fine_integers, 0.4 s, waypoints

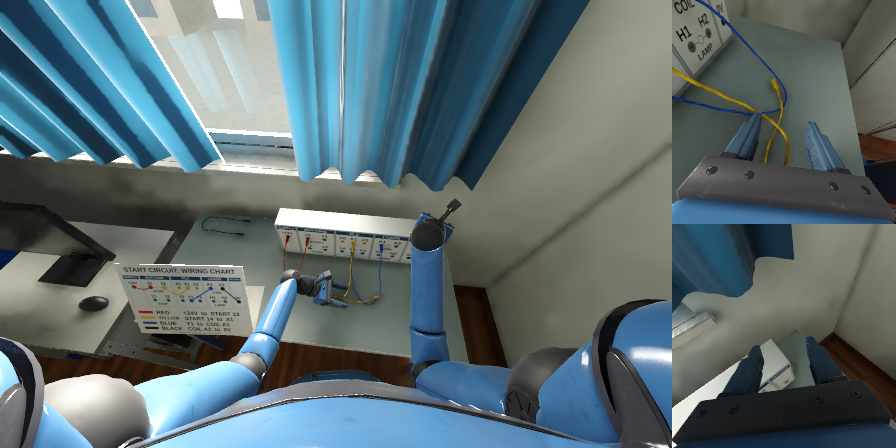R 553 -358 345, 63 -52 -58, -64 -77 0, 60. L 426 -51 69, -8 -82 -57, -100 9 0, 60. Base. Camera 105 -4 940, 61 -3 -79, -5 -100 0
55288,-35826,34520,23910,-8622,12417,5982,42630,-5145,6904,15521,-17044,8113,5988,0,0,0

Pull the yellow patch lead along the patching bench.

55285,-35823,34525,23910,-8622,12416,5982,42973,-7580,4007,15521,-17043,8113,2988,18,-2,0
